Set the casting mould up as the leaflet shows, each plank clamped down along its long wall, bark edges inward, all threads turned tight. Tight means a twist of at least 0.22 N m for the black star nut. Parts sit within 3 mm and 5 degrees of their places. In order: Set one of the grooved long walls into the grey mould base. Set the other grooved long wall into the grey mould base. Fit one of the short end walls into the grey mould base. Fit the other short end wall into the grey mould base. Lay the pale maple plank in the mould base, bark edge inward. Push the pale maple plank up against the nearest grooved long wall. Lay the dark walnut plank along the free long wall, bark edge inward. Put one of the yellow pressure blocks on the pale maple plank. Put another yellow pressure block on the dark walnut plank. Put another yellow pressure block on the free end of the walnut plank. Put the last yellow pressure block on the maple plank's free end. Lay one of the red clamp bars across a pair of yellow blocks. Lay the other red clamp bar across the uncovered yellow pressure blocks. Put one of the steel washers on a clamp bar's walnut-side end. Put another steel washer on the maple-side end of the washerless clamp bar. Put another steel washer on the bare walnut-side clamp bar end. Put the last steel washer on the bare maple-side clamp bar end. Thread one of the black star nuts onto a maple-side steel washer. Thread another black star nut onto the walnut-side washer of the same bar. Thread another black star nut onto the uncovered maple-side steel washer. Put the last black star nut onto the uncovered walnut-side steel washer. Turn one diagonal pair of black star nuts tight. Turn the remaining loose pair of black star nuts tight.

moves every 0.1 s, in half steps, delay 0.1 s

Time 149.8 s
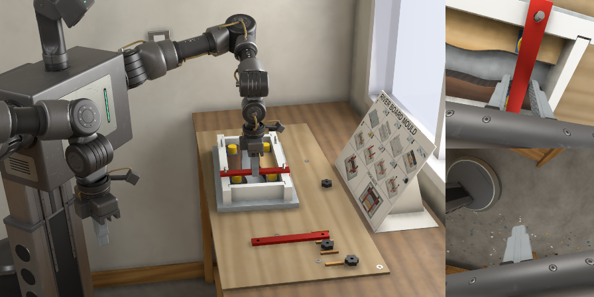C527 R431697522500600500563500422000e382608489 L520737667500600500506500400032e513641721

L524452451
L543476412500498500500
L555496389
L558502382500496500500e530492378
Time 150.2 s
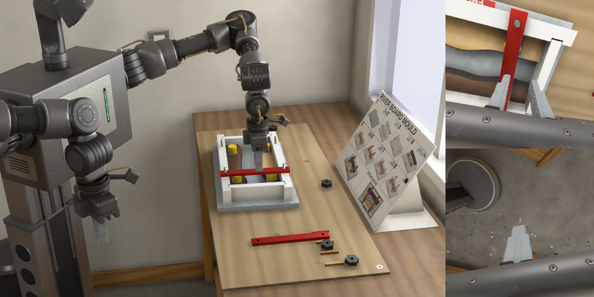C527 R431697522500600500563500422000e382608489 L523730662500600499506499400032e515636714

L559504384e523494373
L557502388
L555504389500498500500
L557502388500496500500
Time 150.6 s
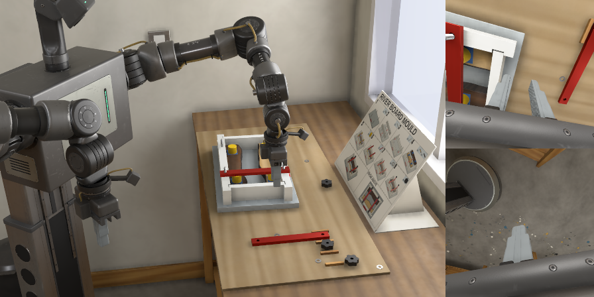C527 R431697522500600500563500422000e382608489 L536730636500600500508500400032e520636690

L557504388
L556504390499498498500
L546504408501498497500
L535502433
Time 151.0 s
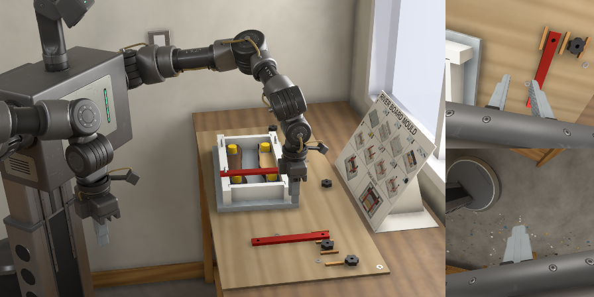C527 R431697522500600500563500422000e382608489 L547731614499600500510500400032e519639664

L519500465499498498500
L511498487
hold
hold
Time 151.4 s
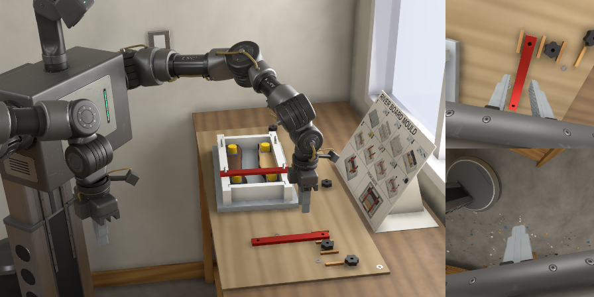C527 R431697522500600500563500422000e382608489 L552731605500600500511500401032e516642651

L500502500
hold
hold
hold
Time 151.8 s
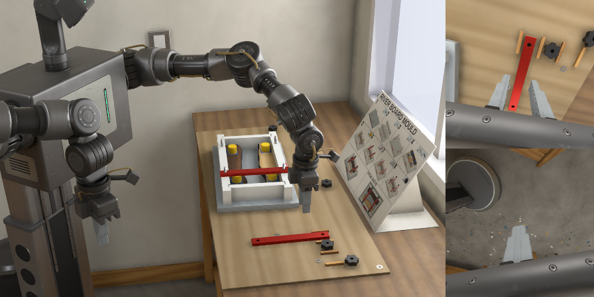C527 R431697522500600500563500422000e382608489 L552732605500600500511500401032e516642651

L484528496
L465560488
L450590483
L452596482
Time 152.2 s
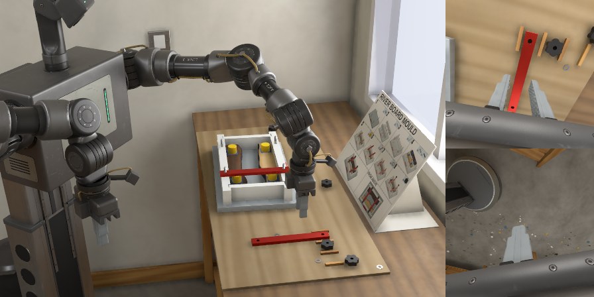C527 R431697522500600500563500422000e382608489 L549737604500600500511500401032e516645651

L467586487
L485566495
L498534501
hold
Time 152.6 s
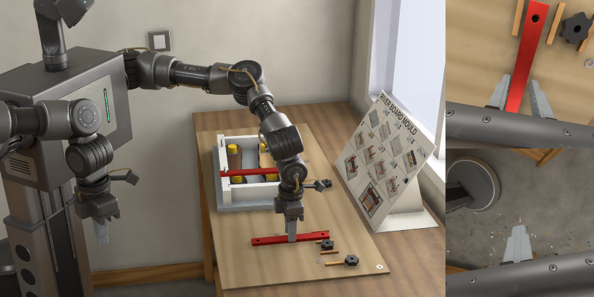C527 R431697522500600500563500422000e382608489 L542753601500600500511500401032e516656649

L500500500
hold
hold
L500500500500500500468
hold
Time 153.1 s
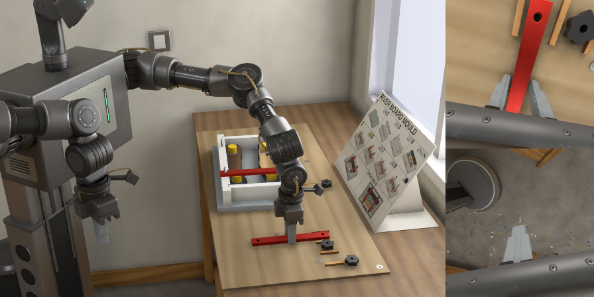C527 R431697522500600500563500422000e382608489 L542755601500600500511500401032e516657649

hold
hold
hold
hold
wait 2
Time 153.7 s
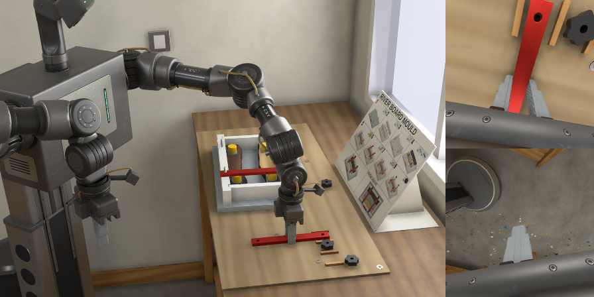C527 R431697522500600500563500422000e382608489 L542755601500600500511500401024e516657649

L498466501e505468504
L498430501
L500390500
L498376501
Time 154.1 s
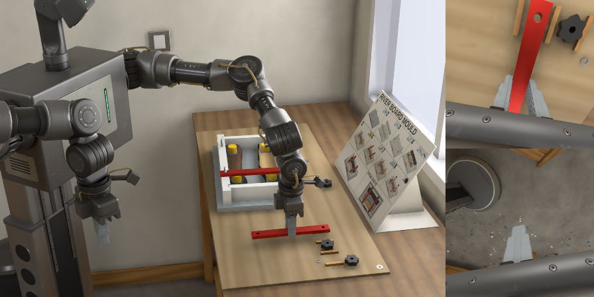C527 R431697522500600500563501422000e382608489 L542747601500600500511500401024e516652650

L500384500
L500412500
L500452500
L501480502
